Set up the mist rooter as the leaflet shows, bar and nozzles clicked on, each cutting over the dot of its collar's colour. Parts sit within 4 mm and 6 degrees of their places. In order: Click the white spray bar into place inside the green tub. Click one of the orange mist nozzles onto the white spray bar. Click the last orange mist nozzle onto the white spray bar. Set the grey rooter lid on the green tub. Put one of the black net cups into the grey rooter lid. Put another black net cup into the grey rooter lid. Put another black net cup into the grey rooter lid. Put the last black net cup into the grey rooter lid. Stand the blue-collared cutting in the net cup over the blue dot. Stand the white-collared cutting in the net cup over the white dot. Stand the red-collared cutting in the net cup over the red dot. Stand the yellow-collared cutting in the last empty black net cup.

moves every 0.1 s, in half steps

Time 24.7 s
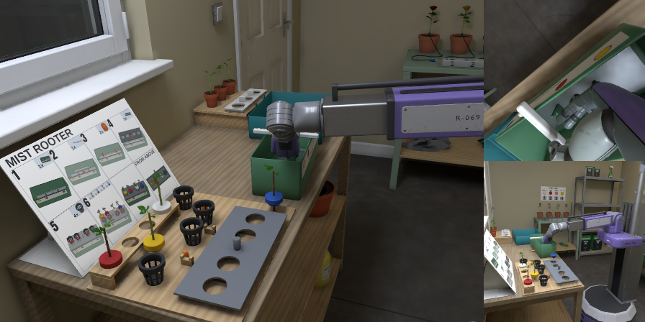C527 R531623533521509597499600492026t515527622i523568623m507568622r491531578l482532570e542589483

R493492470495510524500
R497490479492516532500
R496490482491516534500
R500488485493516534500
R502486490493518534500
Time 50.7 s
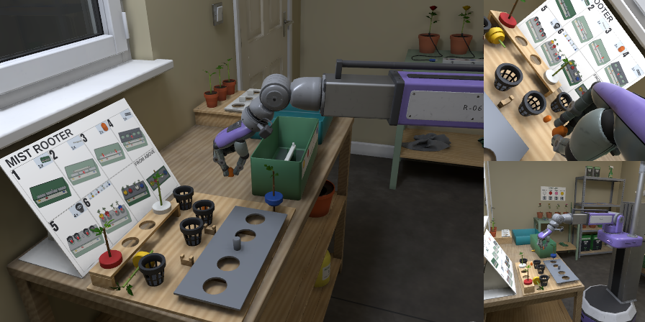C527 R487621483501599511401499516007t515536622i523559622m506558623r492529565l483531556e540572473

R559478594500506500500t501511496i499496499
R560478596500506500500t501513495i499495499m499492496
R559480594t501514495
R559482594500504500500
R559486594500506500500
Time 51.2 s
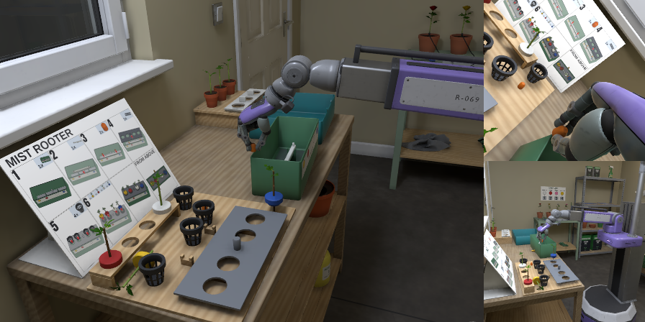C527 R502616507501599511402499520007t515536622i523559622m505557622r492529565l483531556e554568492

R560492596500506500500
R558498597500506500500
R558502597500506500500
R555506596502506499500
R555510596502506499500
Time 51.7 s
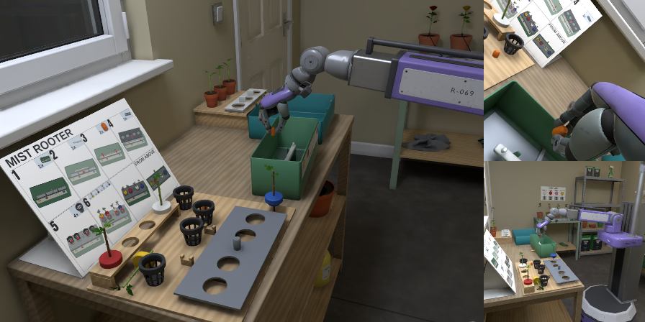C527 R517616532501599510403498525007t515537622i523559622m505557622r492529565l483531556e566568511

R555514596501506502500
R555516596501506502500
R555518594500506500500
R550526589500506500500
R538548566
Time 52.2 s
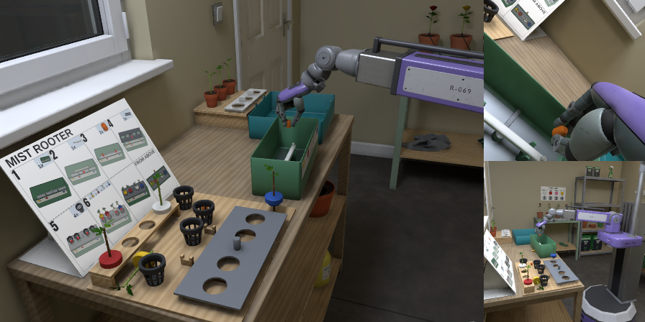C527 R531621556500600509404497530007t515537622i523559622m505557622r492529565l483531556e577572530

R525562542
R512560517502502499500
R504544505
R501522497t500513495
Rt499509497i500497499m501495498
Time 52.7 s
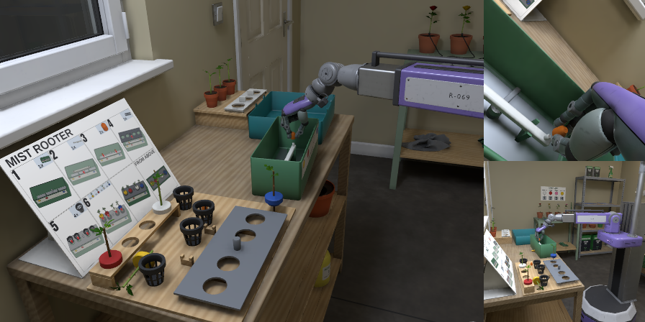C527 R534633562501600510405497531007t515537622i523559622m505557622r492529565l483531556e579583534

hold
hold
hold
hold
hold
R500500500
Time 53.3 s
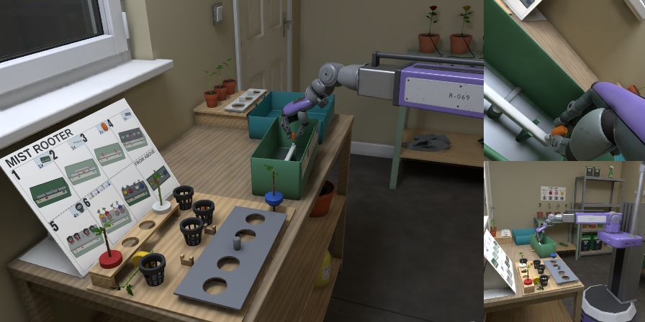C527 R534633561501599510405497531007t514536622i524559622m507558623r492529565l483531556e579583534

hold
Rt501510496m499493497
R502498499
hold
R502500499502500499500
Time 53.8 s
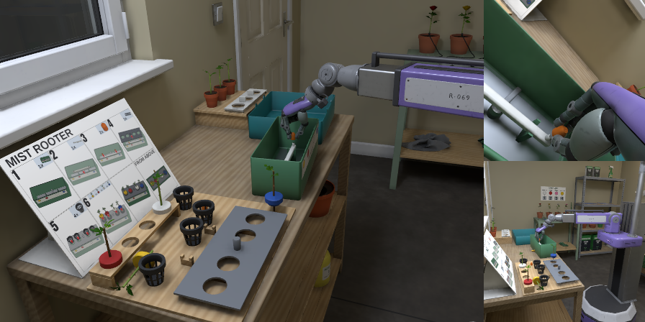C527 R534634561501599510405497531007t514536622i524559622m506558623r492529565l483531556e579583534

R503504497508500499500
R504510494511500500500
R504516494509500500500
R503518497
hold
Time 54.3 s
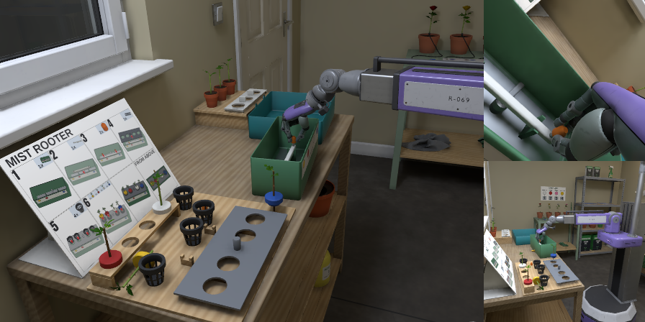C527 R534637561501599516405496531007t514536622i524559622m506558623r492529565l483531556e580586530

Rt502509497
hold
hold
R500502500t501511496i499496499m500493497l501500501
R500506500t502516494i498493498m500491496
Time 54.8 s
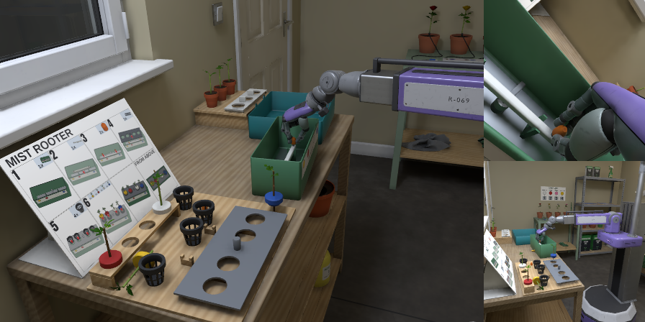C527 R534637561501599516405496531007t515536622i524559622m506557622r492529565l483531556e580586530

R502510499t502517493i498492498
R502512499t502520492i498491497m499490495
R502514499t502522490i498489497m499488494l500500501
R500516500t503522490
R500518500500500500500
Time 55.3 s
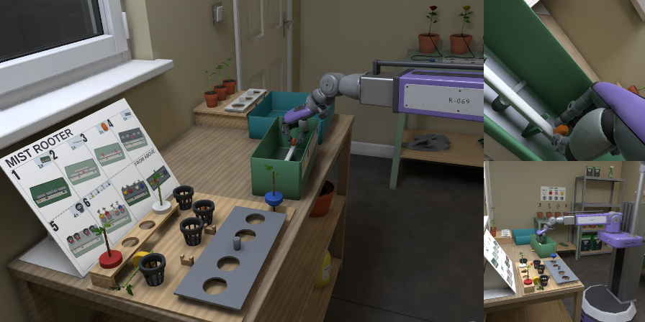C527 R534639561501599516405496531005t515537621i523558622m506556622r492529565l483531556e580588531

R502518499
R502518499
hold
R501510497
hold
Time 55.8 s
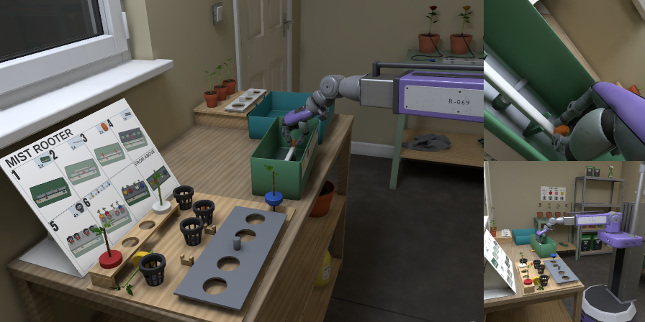C527 R534640561501599517405495531005t515538621i523558622m506557622r492529564l483531556e580589531

hold
R501504497t502519492i499491498m500489495
R501498497t502516493i499493498m500491495
R501494497t501515494m500491496
R501494497t501514495i498494499m499492496
R501494497t501513495
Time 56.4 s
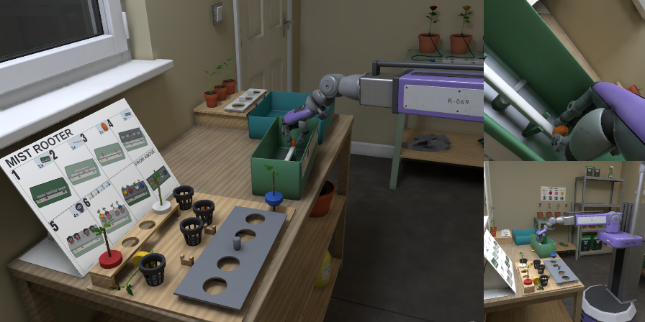C527 R534640561501599516405496531006t515537622i523558622m506557623r492529564l483531556e580588531

Ri499495499
Rt501513495
Rt501512495
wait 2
Rt501506498i499498499m500496498r500500499
R501498497t500501500i500501500m500501500r500500499l500500499
Rt500499500r500500499l500500499
Rm500501500r499500500l500500501
Rt500499500i500501500r500500501l500500501
Rm500501499r500500501
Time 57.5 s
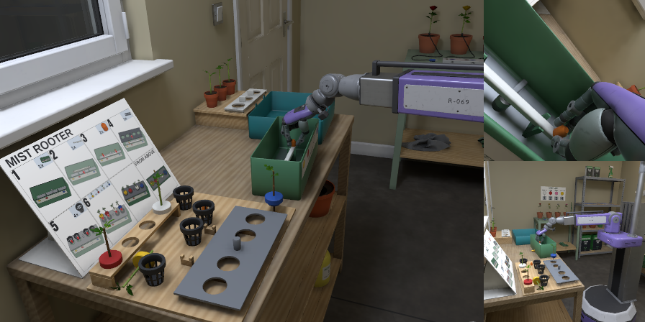C527 R534640561501599516405496531010t515535622i524560622m505559623r492528565l483531556e580588530

R502498499t500495500i500505501m500505500l500500501
Rt500494500i500506501m500508500r500500504l500499505
Rm501508500r500502509l500500509
Rm501503500l500501510
Rr500502506l500501508
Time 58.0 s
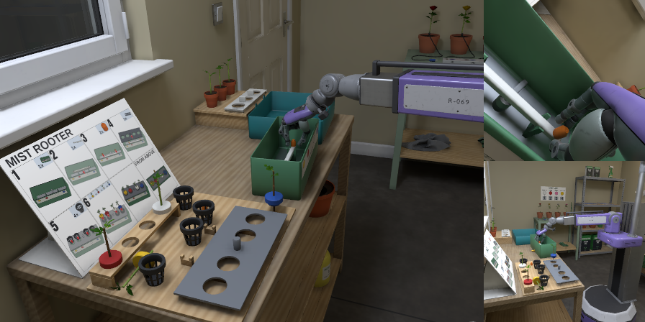C527 R534639561501599516405496531023t514529622i524566623m506568623r492530574l482531565e580588530

Rl500501503
R502494499r500501503l500501502
R501474497l500501502
R498452490
R482430473496506502500l500500503
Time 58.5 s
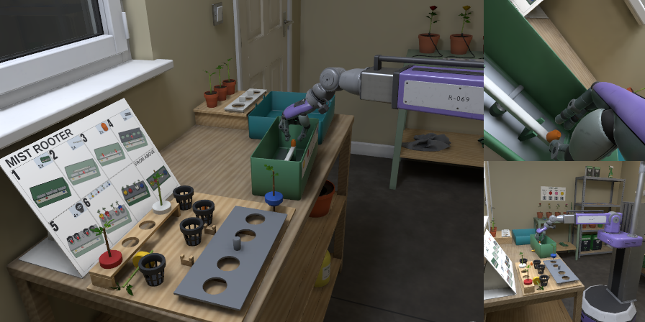C527 R534633559501599516405496531023t514529622i524566623m506567623r492531577l482532569e580584530

R465420454493514503500
R448424442492518506500
R438436433490520507500
R430456426488522507500
R426470421488522507500
